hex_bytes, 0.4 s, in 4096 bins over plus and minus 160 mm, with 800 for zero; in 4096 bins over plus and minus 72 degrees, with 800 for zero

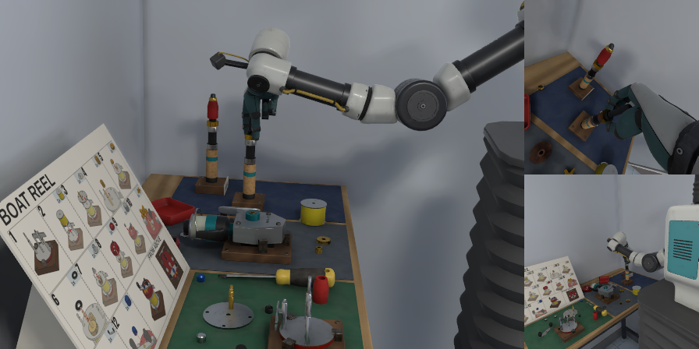R -7 356 1405, 0 100 0, -12 0 99, 16, tips 9 32 123, 25 64 125, 6 61 125, -10 43 56, -22 42 51. Base. Camera 1334, 1 31 95, 100 -4 0

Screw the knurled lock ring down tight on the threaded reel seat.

7F48077FD7FE800944FFD8188057F0800800800800800800800800800800800800800800800
